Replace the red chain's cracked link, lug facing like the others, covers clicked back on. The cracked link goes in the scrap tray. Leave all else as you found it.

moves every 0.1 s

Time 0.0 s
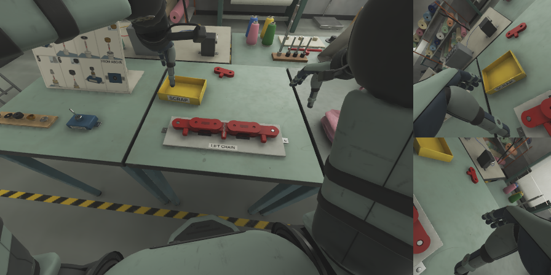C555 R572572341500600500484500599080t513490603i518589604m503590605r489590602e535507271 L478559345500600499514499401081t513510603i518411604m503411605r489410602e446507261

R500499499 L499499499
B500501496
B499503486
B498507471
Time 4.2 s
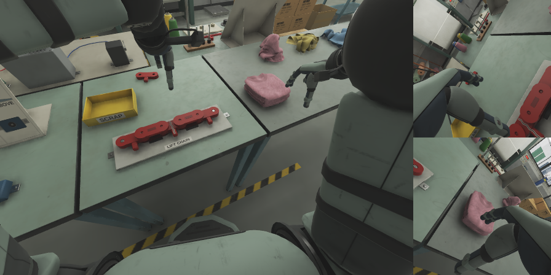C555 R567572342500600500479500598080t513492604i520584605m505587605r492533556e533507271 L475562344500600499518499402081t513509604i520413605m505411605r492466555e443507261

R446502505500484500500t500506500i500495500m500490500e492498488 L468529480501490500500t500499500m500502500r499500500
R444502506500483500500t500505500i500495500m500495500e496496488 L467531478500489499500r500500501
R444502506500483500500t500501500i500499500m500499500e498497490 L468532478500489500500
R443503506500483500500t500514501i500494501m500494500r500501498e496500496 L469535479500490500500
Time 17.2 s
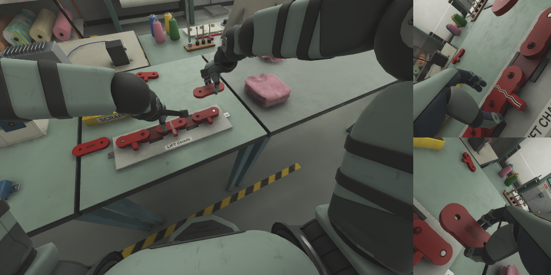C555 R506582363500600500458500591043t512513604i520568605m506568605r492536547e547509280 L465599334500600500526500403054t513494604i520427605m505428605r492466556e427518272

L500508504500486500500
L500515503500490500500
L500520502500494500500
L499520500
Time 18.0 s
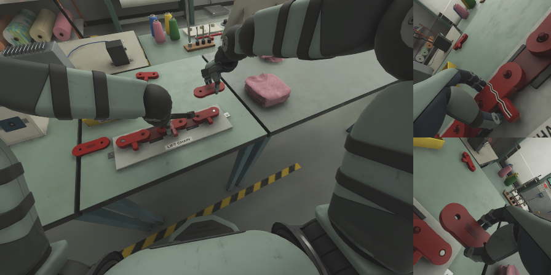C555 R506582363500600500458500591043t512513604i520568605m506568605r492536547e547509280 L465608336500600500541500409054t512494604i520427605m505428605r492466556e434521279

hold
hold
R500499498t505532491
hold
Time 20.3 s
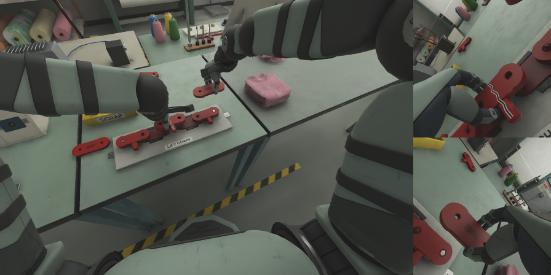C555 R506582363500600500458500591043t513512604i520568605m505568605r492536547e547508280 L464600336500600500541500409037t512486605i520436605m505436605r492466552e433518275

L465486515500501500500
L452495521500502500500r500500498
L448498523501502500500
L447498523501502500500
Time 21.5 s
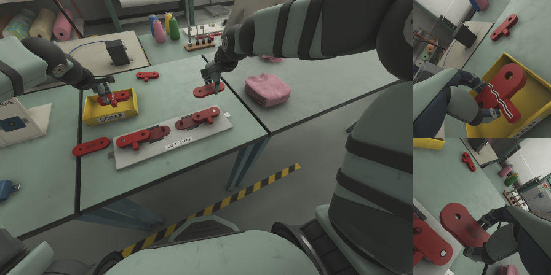C555 R506582363500600500458500591043t513512604i520568605m505568605r492536547e548508279 L406596363500600500535500406037t512486605i520436605m505436605r492464547e407531272

hold
L499498500
hold
hold
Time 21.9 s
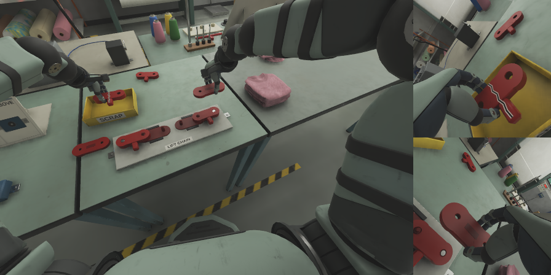C555 R506582363500600501458500591043t513512604i520568605m505568605r492536547e548508279 L403596365499600501534501406037t512486605i520436605m505436605r492464547e407532273

L501514500500500498500
L501528500500501497500
L500534500501501497500
L501528500501501498500
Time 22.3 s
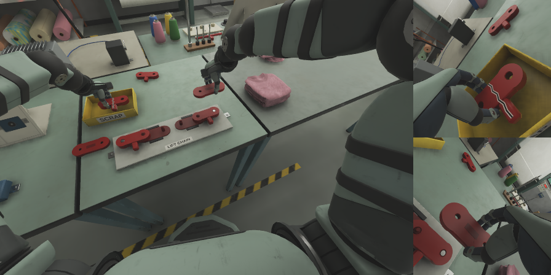C555 R506582363500600500458500591043t513512604i520568605m505568605r492536547e548508279 L403605365502600501533500406037t512486605i520436605m505436605r492464547e404536274

L501517499
hold
hold
hold
L501500499t503478495i499511498m500511497
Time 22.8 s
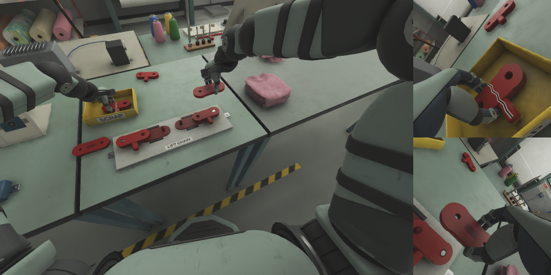C555 R506582363500600501458500591043t513512604i520568605m505568605r492536547e548508279 L403610365503600501533500406037t512486605i520436605m505436605r492464547e403538275

L501501500t501492499i500504499m500504499
L501501499t500501500i500499500m500499500
hold
Lt499500500i500499500m500499500
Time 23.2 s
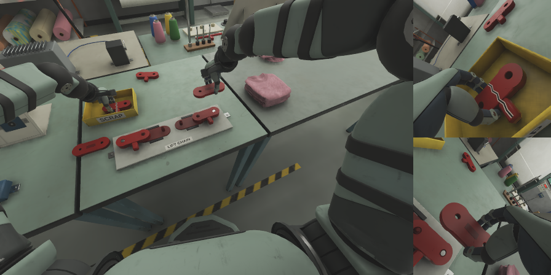C555 R506582363500600501458500591043t513512604i520568605m505568605r492536547e548508279 L403610365503600501533500406041t513488605i520434605m505435605r492464547e403539275

Lt499500500i500499500m500499500
Lt500502500i500497500m500497500
L501497499t500507500i500494500m500493500r500501502
L501486499500501500500t500509500i500491500m500491500r500502505
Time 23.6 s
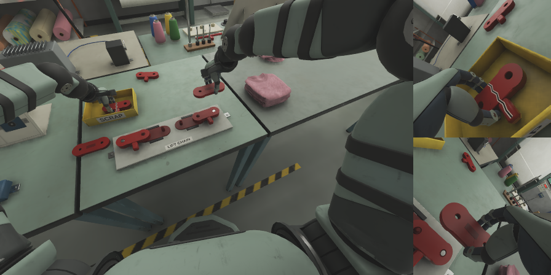C555 R506582363500600500458500591043t513512604i520568605m505568605r492536547e548508280 L403610365503600501533500406046t512490605i520431605m505432605r492464547e403538275

L501473500500503501500t500509500i500491500m500491500r500502506
L502464504500505502500i500495500m500495500r500501505
L502464511499507502500t500502500r500500504
L503476525499510502500
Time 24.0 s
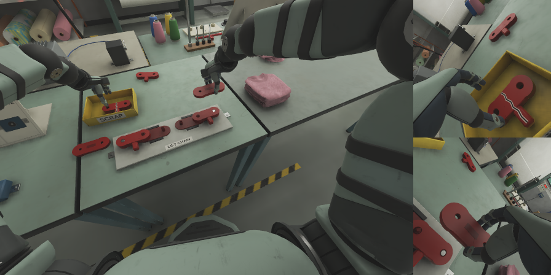C555 R506582363500600501458500591043t513512604i520568605m505568605r492536547e548508280 L403598368502600501527500404062t512498605i520423606m505424605r492466554e407534275

L503491537499512502500r500500502
L503500536500511501500
L503501526501508501500
L501500512501504501500
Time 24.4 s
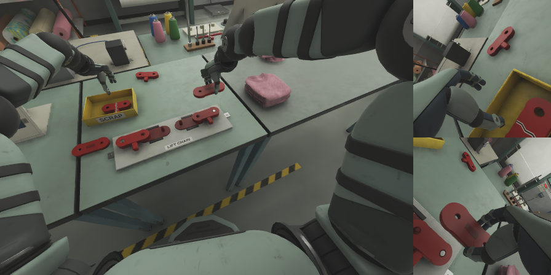C555 R506582363500600500458500591043t513512604i520568605m505568605r492536547e547508279 L404596381500600500512500401062t512498605i520423606m505424605r492466555e417541286

hold
Rt501532490i499484497
hold
hold
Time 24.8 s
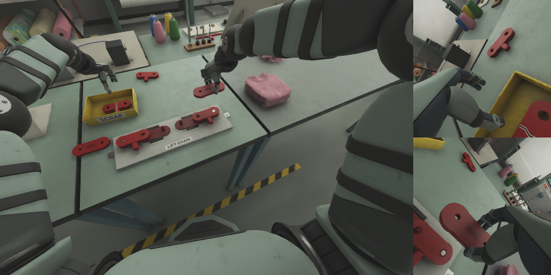C555 R506582363500600501458500591043t512513604i520568605m505568605r492536547e548508279 L404596382500600500511500401062t512498605i520423606m505424605r492466555e418542287

B506498498
B517495495
B530492491
B540490488
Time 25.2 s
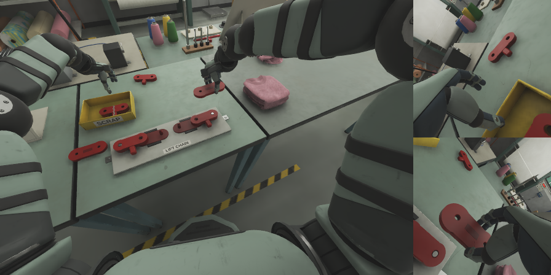C555 R506581364500600501458499591043t511513604i520568605m505568605r492536547e548509282 L404596383500600501511501401062t512498605i520423606m505424605r492466555e418543290

B546488486
Rt504532490 B548487486
B545488486
B540489488
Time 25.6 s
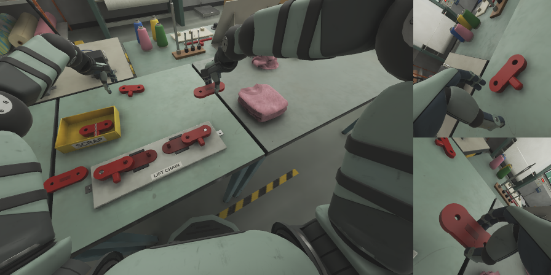C555 R506582363500600500458500591043t511513604i520568605m505568605r492536547e548508279 L404597382500600500511500401062t512498605i520423606m505424605r492466555e418542287

B531492490
B520494494
Rt505532490m499484496 B508498497
R500497497500500500500
